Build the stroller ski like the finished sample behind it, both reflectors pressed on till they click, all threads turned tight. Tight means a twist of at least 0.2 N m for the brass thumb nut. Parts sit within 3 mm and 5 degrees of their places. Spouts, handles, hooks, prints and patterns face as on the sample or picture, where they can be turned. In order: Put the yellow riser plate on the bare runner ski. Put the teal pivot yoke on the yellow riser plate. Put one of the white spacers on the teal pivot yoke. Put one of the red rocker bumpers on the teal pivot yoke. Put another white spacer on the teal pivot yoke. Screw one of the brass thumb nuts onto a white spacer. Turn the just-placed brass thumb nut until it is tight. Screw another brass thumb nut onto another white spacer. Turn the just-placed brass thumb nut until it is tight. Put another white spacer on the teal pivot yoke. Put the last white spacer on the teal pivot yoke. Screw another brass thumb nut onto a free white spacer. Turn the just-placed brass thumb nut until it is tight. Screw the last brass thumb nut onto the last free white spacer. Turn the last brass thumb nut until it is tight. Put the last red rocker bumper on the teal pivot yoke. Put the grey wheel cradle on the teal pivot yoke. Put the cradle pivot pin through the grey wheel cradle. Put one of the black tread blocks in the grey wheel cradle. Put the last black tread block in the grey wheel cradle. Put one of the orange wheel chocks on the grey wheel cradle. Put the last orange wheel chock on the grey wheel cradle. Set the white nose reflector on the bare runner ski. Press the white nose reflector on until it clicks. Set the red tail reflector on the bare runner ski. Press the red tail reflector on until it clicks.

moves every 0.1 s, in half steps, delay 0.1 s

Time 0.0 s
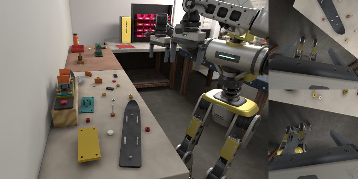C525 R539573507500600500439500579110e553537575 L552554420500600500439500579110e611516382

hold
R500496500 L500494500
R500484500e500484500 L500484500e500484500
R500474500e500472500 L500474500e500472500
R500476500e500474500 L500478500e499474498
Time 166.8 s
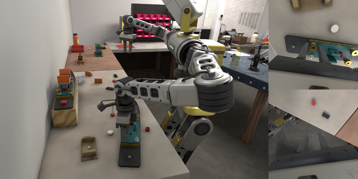C525 R492580573501600500418500557034e552547606 L496621391500600500487500599034e551548348

L500500500500378500500
L500500500500382500500
Re500502500 L500500500500404500500e498494501
L500500500500432500466
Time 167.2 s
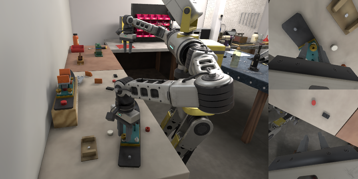C525 R492580573501600500418500557034e552547606 L496621391500600500418500558034e551548348

L500498500500464500500
hold
hold
L500500500500508500500
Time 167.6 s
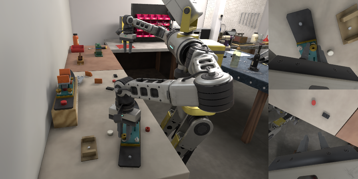C525 R492580573501600500418500557034e552547606 L496621391500600500410500544024e551547348

L500500500500550500500
L500500500500596500500
L500500500500616500500
L500500500500620500500
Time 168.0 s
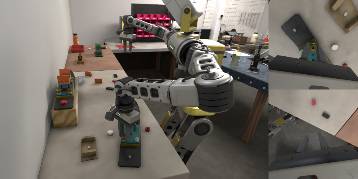C525 R492580573501600500418500557034e552547606 L496621391500600500449500586024e551548348

L500500500500622500500
L500500500500622500500
Re500502500 L502500499500622500500e498494501
L502500499500622500500
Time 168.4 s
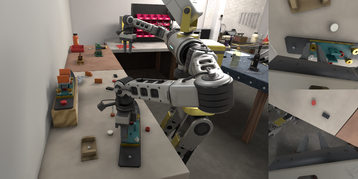C525 R492580573500600500418500557034e552547606 L496621391500600500535500594024e551548348

L500500500500622500500
L500500500500622500500
L500500500500622500500
L500500500500622500500
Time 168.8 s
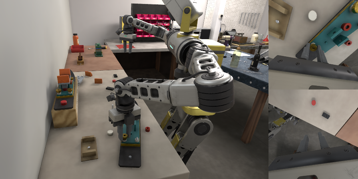C525 R492580573501600500418500557034e552548606 L496621391500600500595500531024e551548348

L500500500500622500500
L500500500500622500500
L500500500500622500500
L500500500500622500500
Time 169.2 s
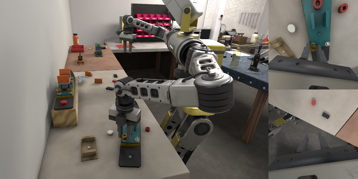C525 R492580573501600500418500557034e552548606 L496621391500600500583500444024e551548348

L500500500500622500500
L500500500500622500500
L498500501500622500500
L498500501500616500500
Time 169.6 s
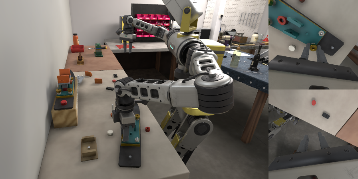C525 R492580573501600500418500557034e552548606 L496621391500600500508500400024e551548348

L500500500500594500500
L500502500500568500500
L500500500500538500500
hold
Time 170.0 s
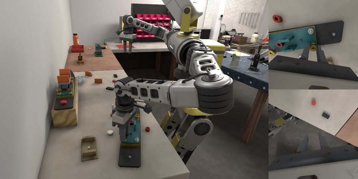C525 R492580573501600500418500557034e552548606 L496621391500600500457500410024e551549348

hold
hold
L500500500500500500510
hold
hold
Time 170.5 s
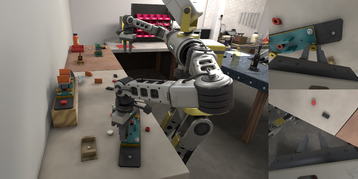C525 R492580573501600500418500557034e552548606 L496621391500600500456500410034e551549348

hold
L500500500500472500500
L500500500500424500500
L500502500500392500500
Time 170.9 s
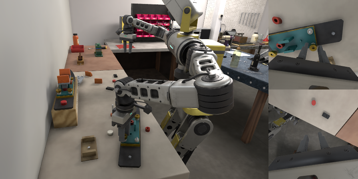C525 R492580573501600500418500557034e552548606 L496621391500600500470500405034e551549348

L500500500500380500500
L500500500500378500500
L500500500500378500500
L500500500500378500500
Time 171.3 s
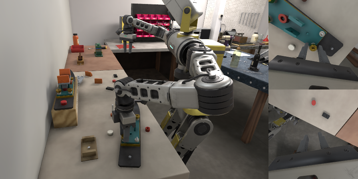C525 R492580573501600500418500557034e552548606 L496621391500600500555500416034e551549348

L500500500500378500500
L500500500500380500500e497496499
L500500500500380500500
L500500500500378500500
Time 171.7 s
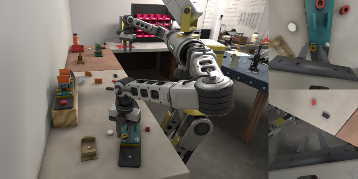C525 R492580573501600500418500557034e552547606 L496621391500600500600500490034e551549348

L500500500500378500500
L500500500500378500500
L500500500500378500500
L500500500500378500500
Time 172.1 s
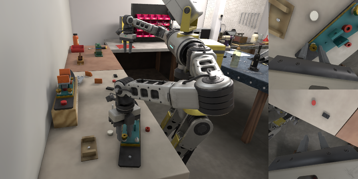C525 R492580573501600500418500557034e552547606 L496621391500600500569500572034e552550348

L500500500500378500500
L500500500500378500500e497496499
L500500500500380500500
L500500500500380500500
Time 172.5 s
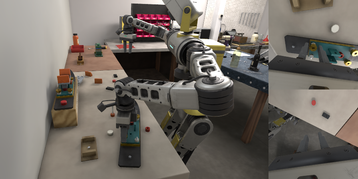C525 R492580573501600500418500557034e552547606 L496621391500600500487500599034e551549348

L500500500500378500500
L500500500500392500500
L500500500500418500500
L500500500500448500466
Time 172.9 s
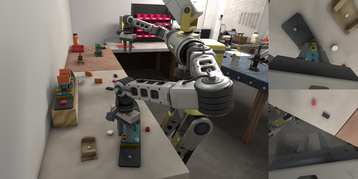C525 R492580573501600500418500557034e552547606 L496621391500600500418500558034e552550348

L500500500500476500500
hold
hold
L500500500500528500500
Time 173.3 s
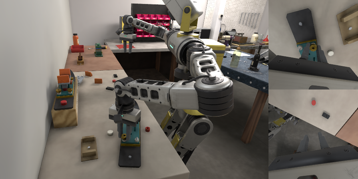C525 R492580573501600500418500557034e552547606 L496621391500600500410500543024e552550348

L500500500500576500500
Re500502500 L500500500500610500500e500494500
L500500500500620500500
L500500500500620500500
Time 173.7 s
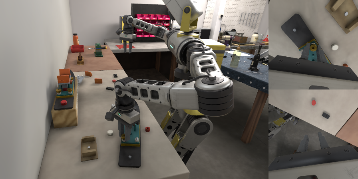C525 R492580573501600500418500557034e552547606 L496621391500600500449500586024e551549348

L500500500500622500500
L500500500500622500500
L500500500500622500500
L500500500500622500500
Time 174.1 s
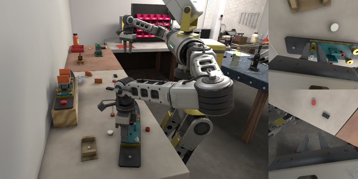C525 R492580573501600500418500557034e552547606 L496621391500600500535500594024e552550348

L500500500500622500500
Re500502500 L500500500500622500500e498494501
L500500500500622500500
L500500500500622500500
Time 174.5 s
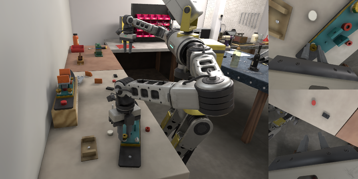C525 R492580573501600500418500557034e552548606 L496621391500600500595500530024e552549348

L500500500500622500500
L500500500500622500500
L500500500500620500500
L500500500500620500500
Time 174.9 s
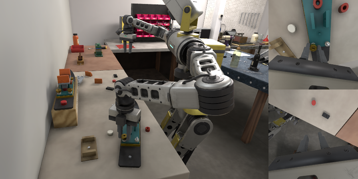C525 R492580573501600500418500557034e552548606 L496621391500600500583500444024e552549348

L500500500500622500500
L500500500500622500500
Re500502500 L500500500500622500500e496494501
L500500500500608500500
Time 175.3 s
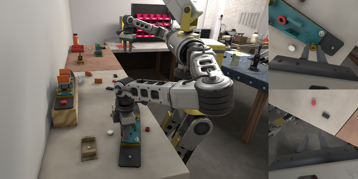C525 R492580573501600500418500557034e552548606 L496621391500600500509500400024e551549348

L500500500500584500500
L500500500500552500500
L500500500500522500500
L500500500500506500500
